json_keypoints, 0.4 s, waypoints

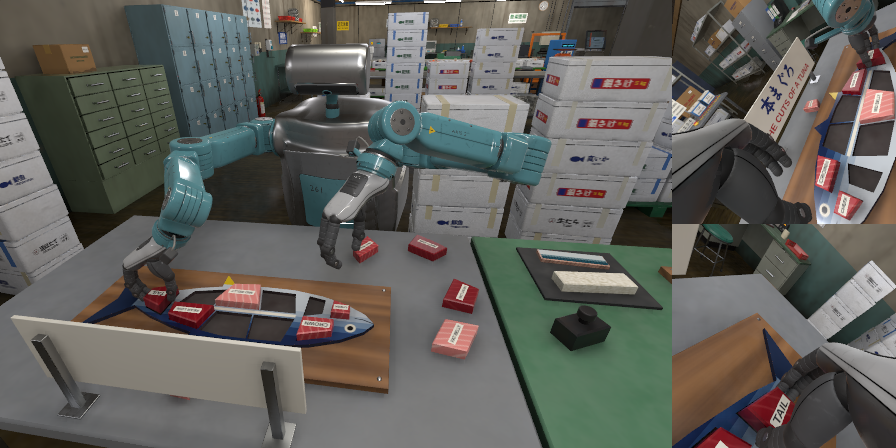R 679 -171 45, 0 0 -100, 26 -97 0, 41, tips 15 16 125, 21 71 125, 4 71 126. L 581 199 172, 1 0 -100, -94 34 -1, 45, tips 15 -16 124, 21 -77 126, 4 -77 126. Base. Camera 1042 372 492, -81 -33 -48, -37 93 -2
{"right": {"points": [678.9, -171.0, 165.2, 671.3, -141.6, 45.2, 687.2, -200.0, 45.2], "thumb": [15.0, 15.5, 124.6], "index": [20.5, 71.3, 125.0], "middle": [3.7, 70.9, 125.5]}, "left": {"points": [580.6, 198.7, 292.2, 550.6, 210.0, 172.0, 612.0, 187.6, 172.4], "thumb": [15.0, -16.4, 124.4], "index": [21.0, -77.2, 125.9], "middle": [3.9, -76.6, 125.6]}, "base": [0.0, 0.0, 0.000]}

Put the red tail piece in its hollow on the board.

{"right": {"points": [678.8, -171.1, 155.2, 673.4, -149.1, 35.2, 685.1, -192.4, 35.2], "thumb": [14.8, 19.8, 124.4], "index": [21.4, 69.4, 125.2], "middle": [3.9, 68.0, 124.8]}, "left": {"points": [581.4, 198.8, 291.3, 551.1, 210.3, 171.2, 613.2, 187.5, 171.5], "thumb": [14.8, -16.1, 124.3], "index": [21.0, -77.3, 125.9], "middle": [3.9, -76.7, 125.6]}, "base": [0.5, 0.2, 0.000]}
